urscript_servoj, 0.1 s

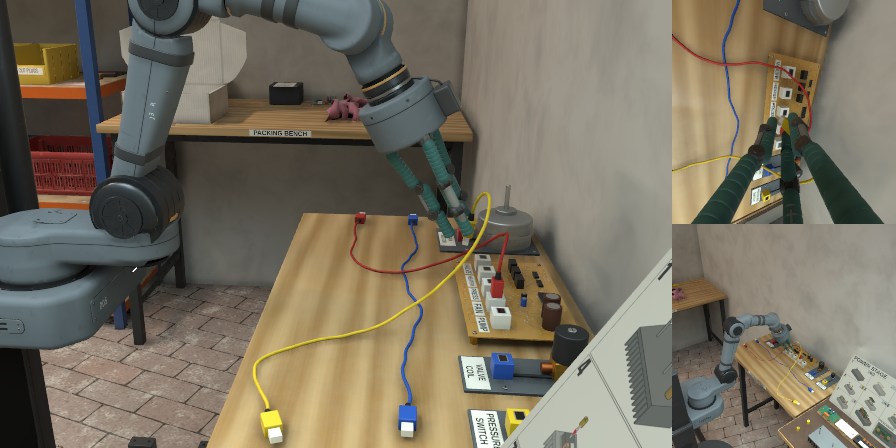R joints 0 4 8 98 -9 53 19, 668 -12 113, 49 3 -87, 55 77 33, 21. Torso joints 594. Base. Camera 567 -848 406, -7 94 -34, 100 8 1
servoj([-0.0044, 0.0709, 0.1357, 1.7053, -0.1626, 0.9280, 0.3313])
rq_move(213)
set_torso([0.594])
set_base([0.000, 0.000, 0.0000])

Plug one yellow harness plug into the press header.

servoj([0.0090, 0.0574, 0.1597, 1.8301, -0.0964, 0.6393, 0.2957])
rq_move(231)
set_base([0.000, 0.000, 0.0001])
